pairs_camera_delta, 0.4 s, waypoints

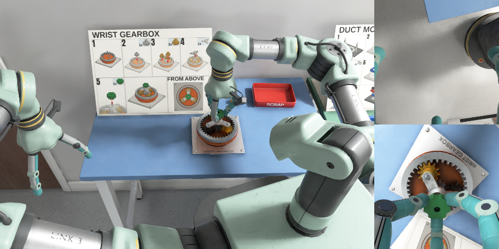R 101 -38 984, 2 68 73, -99 9 -6, 26, tips 0 -20 146, 19 10 146, -18 11 146. L -333 96 775, 2 68 73, 95 -24 20, 142, tips 0 82 147, 71 -41 147, -71 -41 147. Camera 803, -1 -68 -73

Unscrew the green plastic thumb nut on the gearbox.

R: position x=+0 y=+0 z=-1 rotation rx=-0.4 ry=-15.7 rz=-17.0 grip=-16 thumb thumb_x=+0 thumb_y=+13 thumb_z=-5 index index_x=-18 index_y=-9 index_z=-9 middle middle_x=+16 middle_y=-9 middle_z=-8 | L: position x=+0 y=+0 z=+0
